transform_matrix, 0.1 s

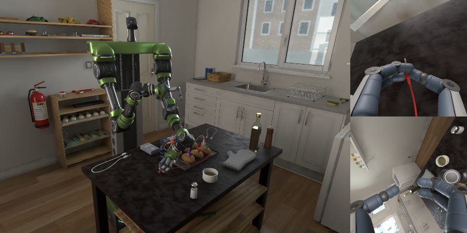R 672 -33 1223, 56 64 -52, -39 -35 -85, 34, tips 0 -26 129, 12 24 131, -12 25 131. L 618 -114 820, 18 -74 -65, -93 9 -36, 0, tips 0 8 128, 12 0 127, -12 -12 131. Base. Camera 1618 -719 1549, -78 54 -32, 57 82 2
right matrix: 0.733 -0.389 0.558 0.672 -0.678 -0.355 0.644 -0.033 -0.052 -0.850 -0.524 1.223; gripper: 0.034; thumb: 0.000 -0.026 0.129; index: 0.012 0.024 0.131; middle: -0.012 0.025 0.131
left matrix: -0.326 -0.927 0.185 0.618 -0.667 0.087 -0.740 -0.114 0.670 -0.364 -0.647 0.820; gripper: 0.000; thumb: 0.000 0.008 0.128; index: 0.012 0.000 0.127; middle: -0.012 -0.012 0.131
base: 0.000 0.000 0.000

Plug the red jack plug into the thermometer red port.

right matrix: 0.733 -0.389 0.558 0.672 -0.678 -0.356 0.643 -0.033 -0.051 -0.850 -0.525 1.223; index: 0.012 0.024 0.130; middle: -0.012 0.026 0.131
left matrix: -0.256 -0.923 0.287 0.616 -0.691 -0.033 -0.722 -0.101 0.676 -0.383 -0.630 0.877; thumb: 0.000 -0.002 0.122; index: 0.012 0.003 0.124; middle: -0.012 0.005 0.120
